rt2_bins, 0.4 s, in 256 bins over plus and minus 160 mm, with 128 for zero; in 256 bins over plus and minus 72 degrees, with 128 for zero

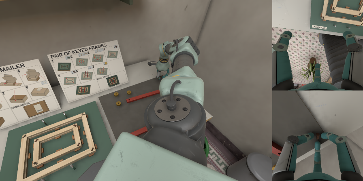R 204 -841 27, 3 -13 -99, -21 -97 13, 24, tips 0 -20 146, 17 10 146, -17 9 146. L 444 85 279, 0 0 -100, 0 -100 0, 142, tips 0 82 147, 71 -41 147, -71 -41 147. Base. Head -65 44. Camera 59 -78 619, 30 -65 -70, -91 -42 0

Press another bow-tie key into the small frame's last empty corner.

0 128 128 128 128 128 128 230 128 131 128 124 126 128 131 126 128 128 128 128 128 128 128 0 128 128 128 128 128 128 128 128 128 128 128 128 128 128
